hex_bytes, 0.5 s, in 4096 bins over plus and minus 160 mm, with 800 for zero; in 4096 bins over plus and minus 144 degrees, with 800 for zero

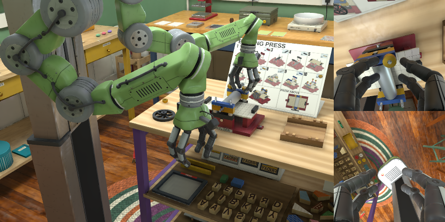R 46 519 809, 0 100 0, -81 0 -59, 48, tips 18 -32 146, 18 32 147, -18 32 146, -18 -32 147. L 290 579 1401, -9 99 -8, 68 0 -73, 38, tips 18 27 147, 18 -27 146, -18 -27 147, -18 26 146. Base. Camera 715, -2 43 90, 100 4 0

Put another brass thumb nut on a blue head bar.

8008008008008008009E68008008008008008008008008008008008007BC7AD6B77F78037BC9678008568018007A28018007A37FF8008677FF800800800
